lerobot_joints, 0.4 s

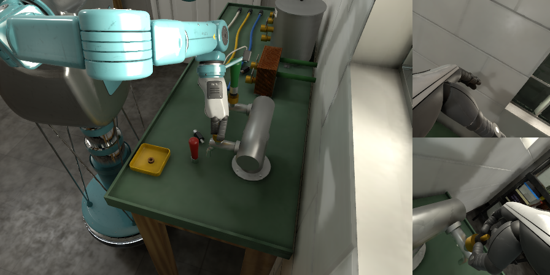R joints 114 34 -121 108 83 -100 158, 457 -265 199, 1 0 -100, 5 -100 0, 10, tips 17 29 106, 18 65 108, 6 44 63. L joints 77 8 -29 123 30 -101 109, 487 -3 551, 36 -86 -35, -92 -38 -1, 96, tips 15 12 123, 21 -106 124, 4 -106 125. Torso joints 338. Base. Camera 453 -746 704, -4 68 -74, 100 4 -2
{"right_j1.pos": 113.7, "right_j2.pos": 34.0, "right_j3.pos": -121.1, "right_j4.pos": 107.9, "right_j5.pos": 83.4, "right_j6.pos": -99.8, "right_j7.pos": 157.5, "right_grip.pos": 11, "right_thumb_x.pos": 16.6, "right_thumb_y.pos": 29.0, "right_thumb_z.pos": 106.4, "right_index_x.pos": 17.8, "right_index_y.pos": 64.7, "right_index_z.pos": 107.8, "right_middle_x.pos": 6.5, "right_middle_y.pos": 44.0, "right_middle_z.pos": 63.0, "left_j1.pos": 76.7, "left_j2.pos": 7.6, "left_j3.pos": -29.0, "left_j4.pos": 122.8, "left_j5.pos": 30.2, "left_j6.pos": -101.2, "left_j7.pos": 108.7, "left_grip.pos": 100, "left_thumb_x.pos": 15.2, "left_thumb_y.pos": 11.9, "left_thumb_z.pos": 123.1, "left_index_x.pos": 21.2, "left_index_y.pos": -105.6, "left_index_z.pos": 124.3, "left_middle_x.pos": 4.1, "left_middle_y.pos": -106.2, "left_middle_z.pos": 125.3, "t1.pos": 338.0, "forward.pos": 0.0, "left.pos": 0.0, "turn_left.pos": 0.0}

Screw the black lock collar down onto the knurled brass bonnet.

{"right_j1.pos": 118.2, "right_j2.pos": 51.0, "right_j3.pos": -125.3, "right_j4.pos": 127.7, "right_j5.pos": 54.8, "right_j6.pos": -80.7, "right_j7.pos": 114.8, "right_grip.pos": 15, "right_thumb_x.pos": 16.6, "right_thumb_y.pos": 26.4, "right_thumb_z.pos": 106.4, "right_index_x.pos": 17.9, "right_index_y.pos": 67.2, "right_index_z.pos": 107.7, "right_middle_x.pos": 6.5, "right_middle_y.pos": 44.0, "right_middle_z.pos": 67.0, "left_j1.pos": 76.9, "left_j2.pos": 7.6, "left_j3.pos": -29.0, "left_j4.pos": 122.8, "left_j5.pos": 30.2, "left_j6.pos": -101.4, "left_j7.pos": 108.8, "left_grip.pos": 100, "left_thumb_x.pos": 15.1, "left_thumb_y.pos": 11.9, "left_thumb_z.pos": 123.1, "left_index_x.pos": 21.2, "left_index_y.pos": -105.6, "left_index_z.pos": 124.3, "left_middle_x.pos": 4.1, "left_middle_y.pos": -106.1, "left_middle_z.pos": 125.3, "t1.pos": 336.9, "forward.pos": -0.1, "left.pos": 0.0, "turn_left.pos": 0.0}
